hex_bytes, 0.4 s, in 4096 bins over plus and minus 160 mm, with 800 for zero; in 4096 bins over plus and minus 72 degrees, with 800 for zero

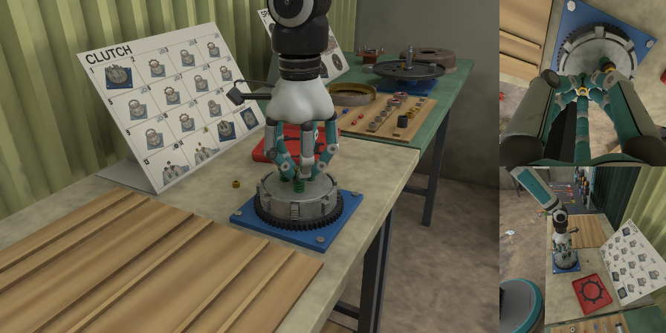R 62 298 571, 0 100 0, 91 0 41, 19, tips 0 -17 146, 16 -5 146, 10 14 146, -11 15 146, -17 -5 146. Camera 398, -3 45 89, 100 6 0

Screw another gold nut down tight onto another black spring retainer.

7FC7F78007FA7FA311DFA8007F281080A80280D80080F80E80780980F800800800
